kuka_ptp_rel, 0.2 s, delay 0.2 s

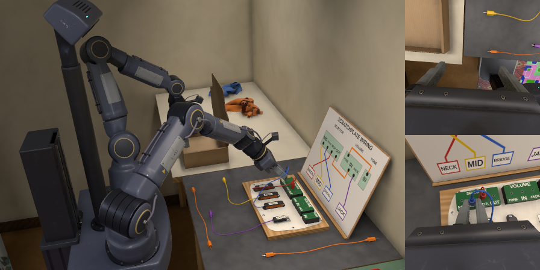R joints -51 77 -23 62 -42 34 79, 625 154 93, 66 -5 -75, -7 -100 1, 12. L joints 2 -8 -21 126 -25 52 -11, 289 360 198, 8 0 -100, 0 -100 0, 110. Torso joints 576. Base. Camera 160 -1200 975, 11 89 -44, 98 -17 -8

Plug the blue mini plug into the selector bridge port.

R: PTP_REL {A1 0.21, A2 0.14, A3 0.08, A4 -0.31, A5 0.00, A6 0.04, A7 -0.14}
R: GRIP(0.4)
